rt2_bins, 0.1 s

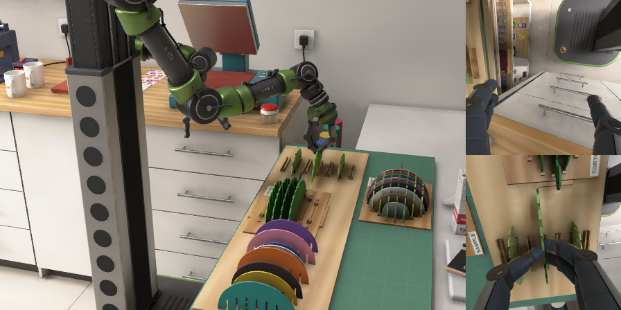R 494 167 107, -6 0 -100, -100 -1 6, 0, tips 0 -7 144, 12 7 146, -12 7 146. L 110 223 111, 31 0 -95, -95 0 -31, 126, tips 0 75 145, 12 -74 147, -12 -74 147. Base. Camera 768 -1591 859, -27 87 -40, 96 29 -2

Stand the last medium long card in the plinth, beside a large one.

0 130 110 128 128 132 128 255 128 128 128 128 128 128 128 128 128 128 128 128 128 128 128 0 128 128 128 128 128 128 128 128 128 128 128 128
